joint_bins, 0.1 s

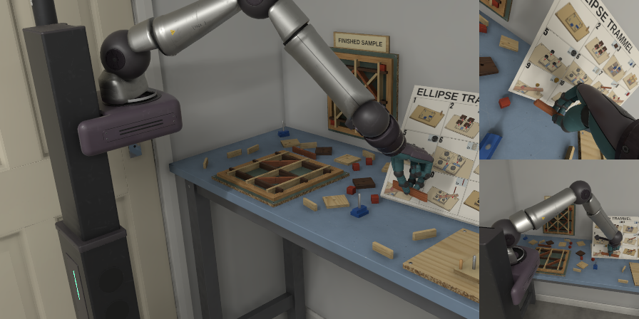R joints 51 71 -4 69 -102 -31 70, 522 -455 955, 7 -1 -100, 99 -14 7, 2, tips 15 39 124, 23 56 125, 6 56 125, -9 41 58, -21 40 53. Torso joints 888. Base. Camera -475 -1225 1508, 53 78 -35, 81 -59 -8

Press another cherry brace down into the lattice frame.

128 122 137 144 162 140 98 0 128 128 128 128 128 128 128 128 128 128 129 127 128 129 127 128 128 128 128
